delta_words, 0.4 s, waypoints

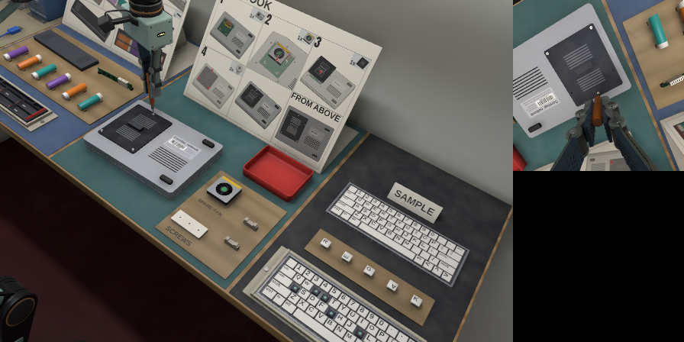R -178 630 827, -1 100 -2, -68 1 73, 11. Base. Camera 739, 7 73 68, 100 -9 0

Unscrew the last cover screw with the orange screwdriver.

R up 7 near 2 cw 36 close 5 B500500500
